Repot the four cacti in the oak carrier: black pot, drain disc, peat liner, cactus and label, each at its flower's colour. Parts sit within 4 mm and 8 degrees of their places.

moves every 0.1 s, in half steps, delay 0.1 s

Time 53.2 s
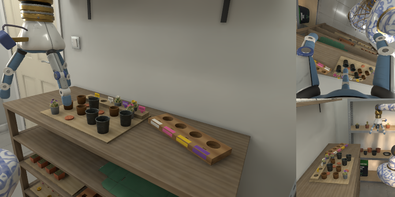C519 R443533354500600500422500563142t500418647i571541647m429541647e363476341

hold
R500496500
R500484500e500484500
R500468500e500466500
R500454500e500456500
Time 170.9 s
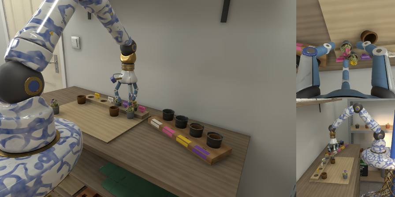C519 R473579471500600500467500594062t500461647i534519647m467520647e439467415

R420522541
R435528534
R459528522e480514524
R480524512502500500500
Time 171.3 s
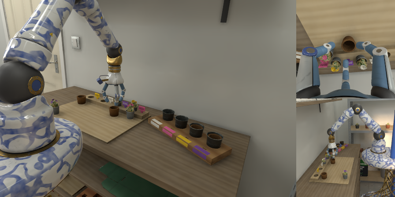C519 R459585478500600500467500594062t500461647i534519647m467520647e433470420

R492514503
R498506500
hold
hold
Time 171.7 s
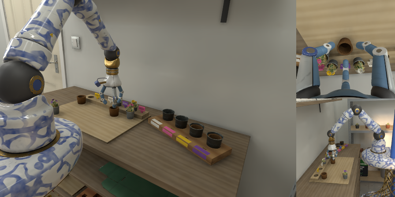C519 R458587478500600500467500594062t500461647i534519647m467520647e432471422

hold
R503510504
R507520505
R507526505
R502524502
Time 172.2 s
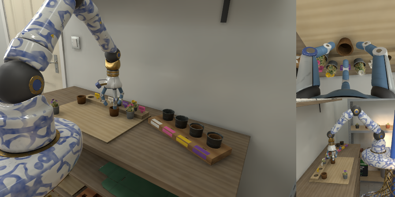C519 R459590479500600500467500594062t500461647i534519647m467520647e433473424

R500522500
R500518500
R500510500
hold
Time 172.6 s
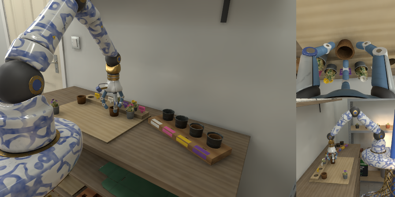C519 R459594479500600500467500594062t500461647i534519647m467520647e434475425

R500500500
Rt500503500i497499500m503498500
R500500500t500505500i496498500m505497500
Rt500505500i496497500
Rt500505500i496497500m505497500
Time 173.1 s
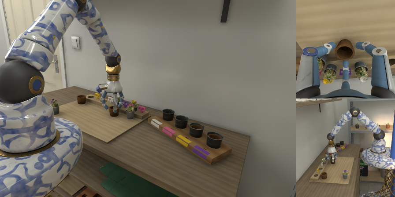C519 R459594479500600500467500594055t500464647i531518647m470518647e434475425

Rt500505500i496497500m505497500
Rt500506500i495498500m505497500
Rt500501500i498499500m501499500
Rt500504499i495498499m505497498
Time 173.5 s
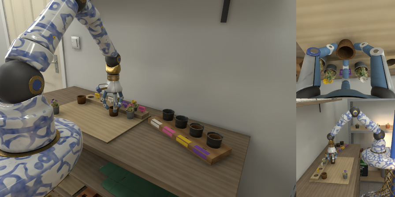C519 R459594479500600500467500594048t500468647i528516647m473516648e434475425

Rt500506497i492495497m509495496
hold
Rt500506498m507495497
hold
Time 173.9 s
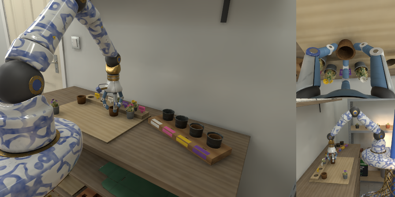C519 R459594479500600500467500594046t500469646i528515647m474516646e434475425

hold
R500482500i493497498m507496498
R502462500
R508440497
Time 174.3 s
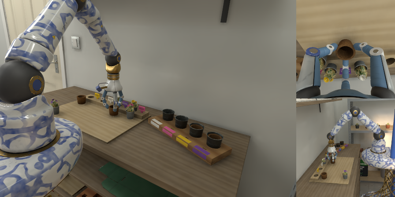C519 R459591479500600501467499594046t500469646i527516647m473515647e434473424

R517424493
R536414485
R555416478
R576434470
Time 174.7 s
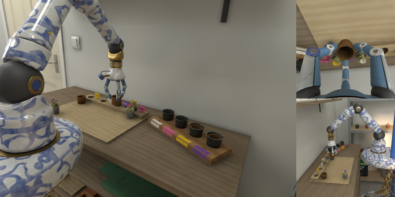C519 R466574477500600501467499594046t500469646i527516647m473515647e434466415

R589456466498500500500
R599476464
R601492461i494495498
R603498461
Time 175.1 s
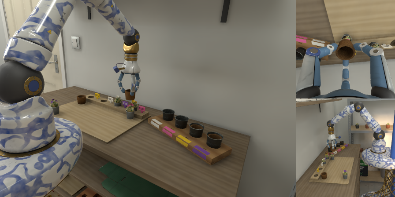C519 R486567469500600500467500594046t500469646i527516647m473515647e442466411

R606500458
R606502458
R607502460
R605502461e551530503
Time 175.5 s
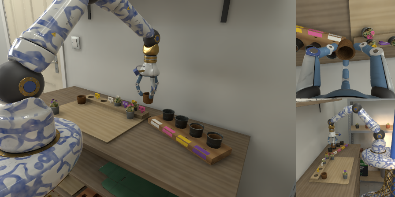C519 R509568460500600500466500594046t500469646i527515647m474516647e454470411

R602504459
R603508461
R603514461
R591520465
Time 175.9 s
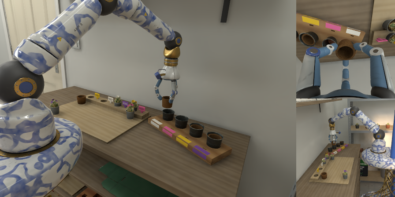C519 R531569452500600500466500594046t500469646i527515647m474516647e466479410

R574524472
R548526483
R525524491
R509514496
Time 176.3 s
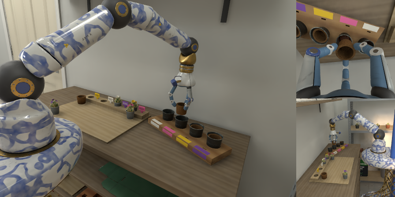C519 R542575448500600500467500594046t500469646i527515647m474516647e474487409

R504506499500500500500
hold
R500500500
hold
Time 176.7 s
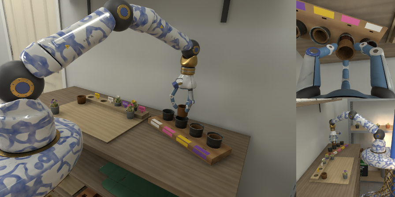C519 R543576447500600500467500594046t500469646i527515647m474516647e475487410

hold
hold
R498512500
R496524501
R498536500i493497498
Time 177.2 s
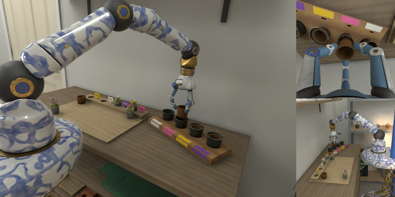C519 R542578448500600500467500594046t500469646i527515647m474516647e475488410

R498540500
R500536500
R500524500t500504499i495497498m505497498
R500512498t500501500i498499500m502499500
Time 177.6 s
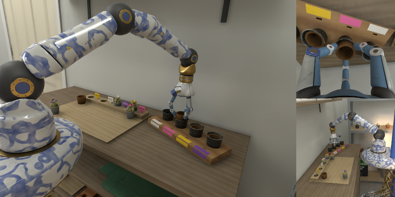C519 R542585448500600500467500594046t500469646i527516647m473516647e477491411

R500504498t500499500i501500500m499500500
Rt500499500m499501500
Rt500498500i502501500m498501500
Rt500498500i502501500m498501500
Rt500497500i503502500m497502500
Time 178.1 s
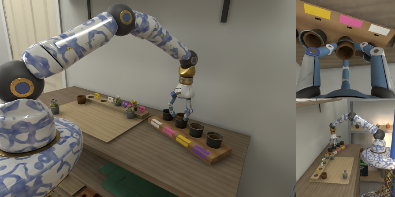C519 R542586447500600500467500594051t500466647i529516647m471517647e477491411

hold
hold
hold
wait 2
R491488506
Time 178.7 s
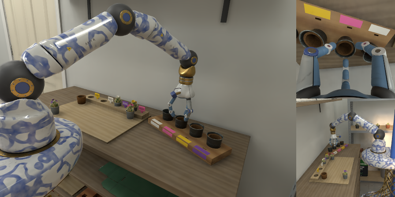C519 R542586447500600500467500594057t500464647i532518647m469518647e477491411

R480478512t500498500i502501500m498501500
R455476522t500497500m497501500
R431480533
R412486542
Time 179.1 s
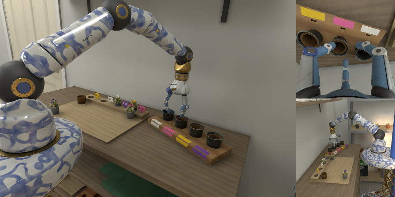C519 R533582452500600501467500594061t500461647i533519647m467519647e470485412

R403490548
R399494551e437468524
R399496551
R399496551
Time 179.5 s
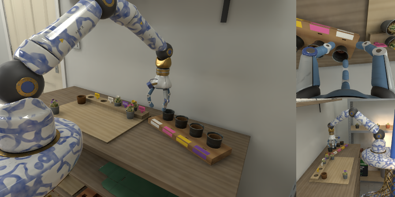C519 R512580462500600500467500594062t500461647i534519647m466519647e458477416

R399496551
R399498551
R399500551500500500500
R399500551
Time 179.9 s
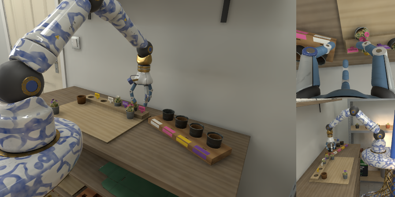C519 R491580473500600500467500594062t500461647i534519647m466519647e447474420

R399500551
R401500548
R399500551
R401500550
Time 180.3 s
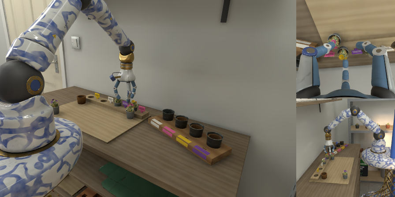C519 R470580484500600500467500594062t500461647i534519647m466519647e437473423

R399500551
R399500551e449512521
R399498551
R399500551
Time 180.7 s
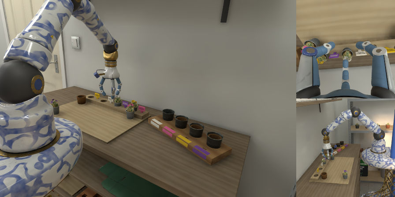C519 R448580495500600500467500594062t500461647i534519647m466519647e426476428

R401502550
R399502551
R399504551
R399508551
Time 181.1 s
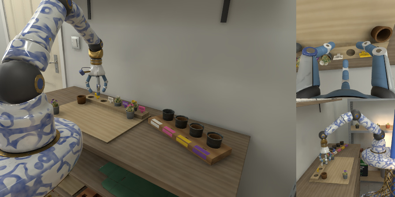C519 R427580505500600499467501594062t500461647i534519647m466519647e417481433

R403512548502500500500
R411516545
R426520538
R452522525
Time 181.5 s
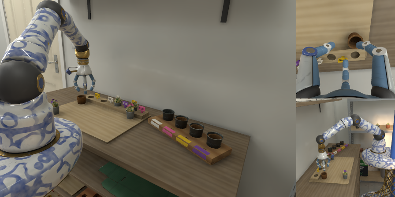C519 R408584514500600500467501594062t500461647i534519647m466519647e409491439

R474522513
R489514504
R496504503
hold
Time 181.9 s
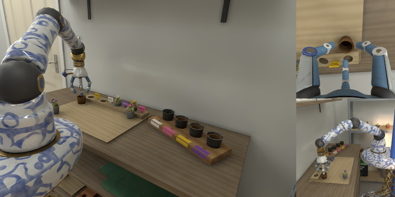C519 R404587516500600500467500594062t500461647i534519647m466519647e407494440

R502500500
hold
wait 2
R498510500
R498520498
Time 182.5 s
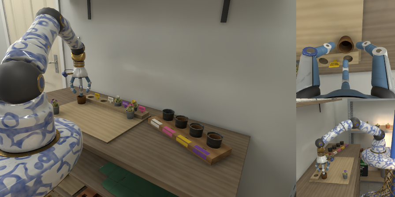C519 R404588516500600500467500594062t500461647i534519647m466519647e407494441

R498526498
R500524498
R500522500
R500516500
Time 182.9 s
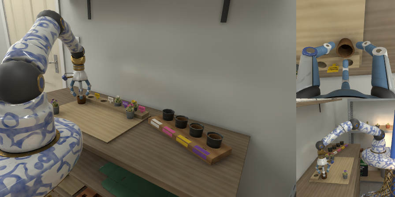C519 R404593516500600500467500594062t500461647i534519647m466519647e407497442

R500510500
hold
hold
Rt500503500i497499500m503499500
Rt500505500i495497500m505497500
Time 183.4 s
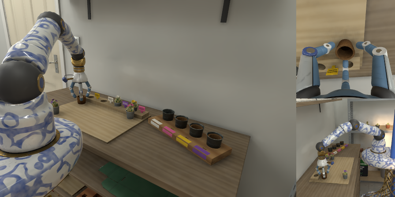C519 R404594516500600500467500594061t500461647i533519647m466519647e407497442

Rt500506500
Rt500506500i495497500m505497500
Rt500506500i495497500m505497500
Rt500506500i495497500m505497500
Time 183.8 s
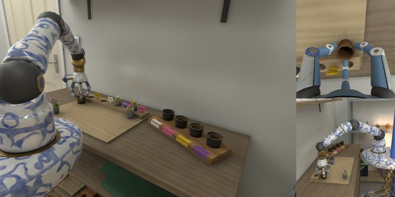C519 R404594516500600500467500594048t500468647i528516647m472516647e407497442

Rt500502499i497499499m503499499
Rt500505498i493496497m507496497
Rt500506498i492495497m508495497
Rt500506498
Ri493496498m507496498
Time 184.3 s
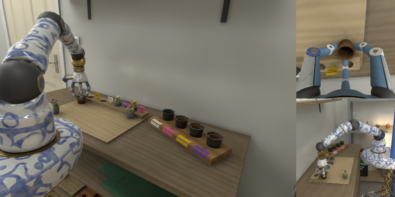C519 R404594516500600500467500594046t500469647i527515647m473516647e407497442

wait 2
R502482500
R504462497
R515440493
R530428486
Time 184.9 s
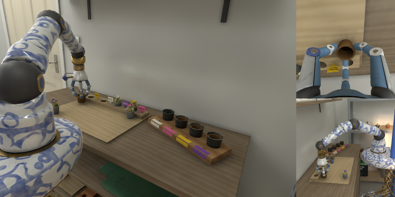C519 R405589516500600500467500594046t500469647i527516647m473516647e408493440

R555428478e519448472
R576438468e527448469
R593456463
R602470459
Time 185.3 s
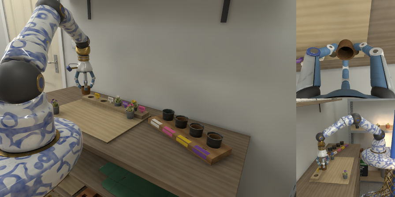C519 R417575511500600501467499594046t500469647i527516647m473516647e414482433

R606484456
R606492456
R606496456
R606498458
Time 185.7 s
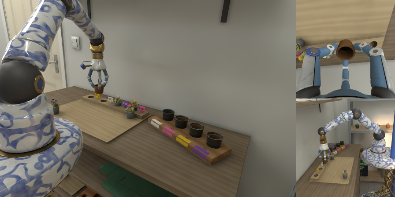C519 R440572502500600501467499594046t500469647i527516647m473516647e424476428

R606500456498500500500
R606500456
R606500456
R606500456
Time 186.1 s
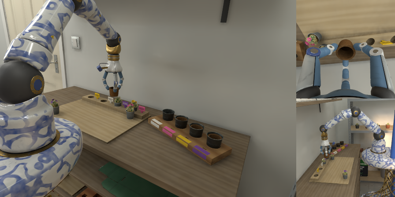C519 R462572493500600500467500594046t500469647i527516647m473516647e434474425

R606500456
R606498458e541506493
R604500459
R604500457
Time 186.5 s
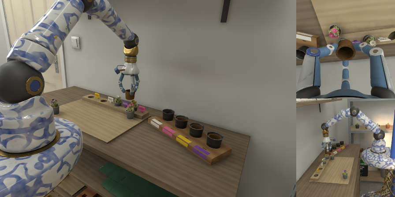C519 R485572484500600500467500594046t500469647i527516647m473516647e444475422

R606502456
R606500456
R604502459
R604504459
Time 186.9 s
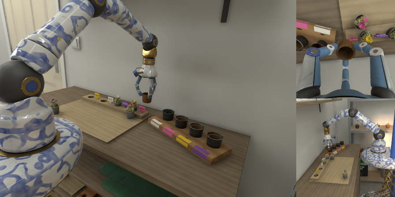C519 R507573475500600500467500594046t500469647i527516647m473516647e456480420

R595508463
R579510467
R557510476
R534510486
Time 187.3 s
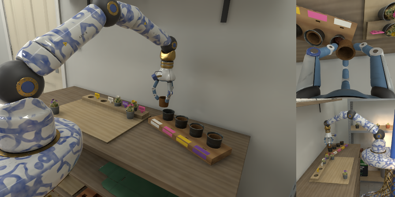C519 R526574467500600500467500594046t500469647i527516647m473516647e466486418

R517506493
R506502499
hold
hold
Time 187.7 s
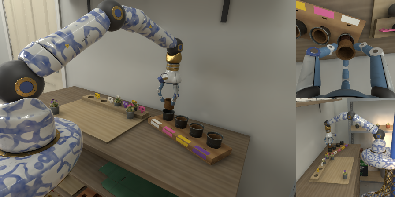C519 R529576466500600500467500594046t500469647i527516647m473516647e468488418

R500500500
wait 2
R498512498
R498526498
R498540498
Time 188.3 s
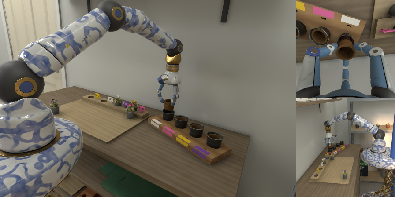C519 R529578466500600500467500594046t500469647i527516647m473516647e468488418

R500546500
R500538500
R500526500t500504499i495496498m506497498
R500512498t500501500i498499500m502499500
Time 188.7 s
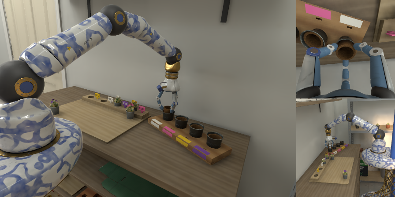C519 R529586466500600500467500594046t500469647i527516647m473516647e469491419

Rt500499500i501500500m499500500
Rt500499500i501501500m499501500
Rt500498500i502501500m498501500
Rt500497500i502501500m498501500
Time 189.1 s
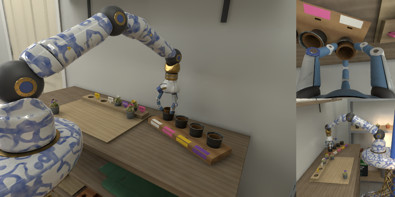C519 R529587465500600500467500594050t500468647i529517647m471517647e469491419

Rt500495500i503502500m496502500
hold
Rm498501500
hold
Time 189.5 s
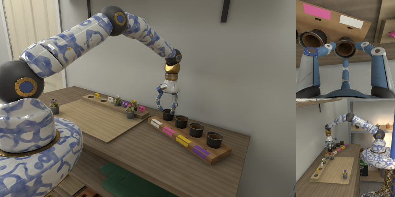C519 R529587465500600500467500594057t500463647i532518647m468519647e469491419

Rm501500500
Rt500501500
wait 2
R494488503
R485476509t500503500i497498500m503498500
R463472521500498500500t500505500i495497500m505497500
R439478531t500505500
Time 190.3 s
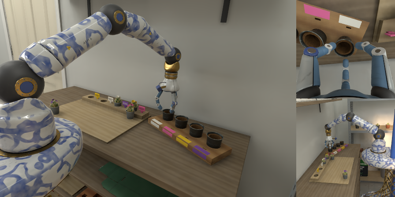C519 R527584467500600500467500594054t500465647i531518647m470518647e467489420

R420482543500496500500t500502499i498499499m502498499e449474519
R411488549498494500500t500505499i493496498m507496498
R406492552498494500500t500501499i498499499m502499499
R406496552500494500500t500504500i494497499m506497499
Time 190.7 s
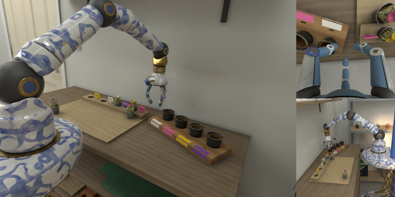C519 R510581476500600500463500593042t500470646i525514646m475514646e456484424

R407498549500494502500t500500501i502501501m498501501
R405498550500492502500t500501500i498499500m502499500
R406498552500492500500t500499501i503501501m497501501
R406498552500494500500
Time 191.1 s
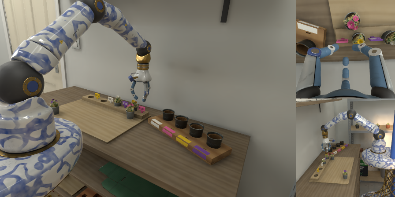C519 R490580487500600500459500591039t500472646i524514646m476514646e446481427

R408500551500494500500
R409502549500494502500m499501500
R416502544
R429502537500498500500
